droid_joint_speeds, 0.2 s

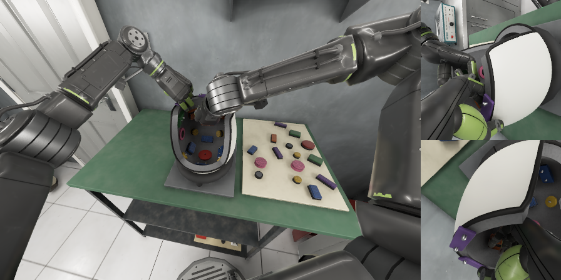R joints 134 32 -122 120 65 -61 -74, 545 -127 267, 100 -8 -5, -4 16 -99, 22, tips 15 21 124, 15 73 125, 6 44 73, -10 40 65, -21 39 59. L joints 97 6 -67 48 110 -89 -115, 585 -49 254, 49 -37 -79, 80 54 25, 16, tips 19 -31 124, 27 -63 124, 6 -61 123, -10 -43 55, -22 -42 51. Torso joints 439. Base. Camera 106 -21 509, 71 -18 -68, -24 -97 0

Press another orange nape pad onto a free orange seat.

[0.13, 0.60, 0.25, -0.15, 0.63, 0.31, -0.23, 0.78, 0.000, 0.000, 0.000, 0.000, 0.000, 0.000, 0.000, 0.000, 0.000, 0.000, 0.000, 0.000, 0.000, 0.000, 0.000, 0.00, -0.01, 0.00, -0.01, 0.00, 0.00, -0.01, 0.84, 0.000, 0.157, 0.068, 0.025, -0.073, 0.025, 0.003, -0.061, 0.023, 0.000, 0.000, 0.000, 0.000, 0.000, 0.000, -0.001, 0.000, 0.000, 0.00]
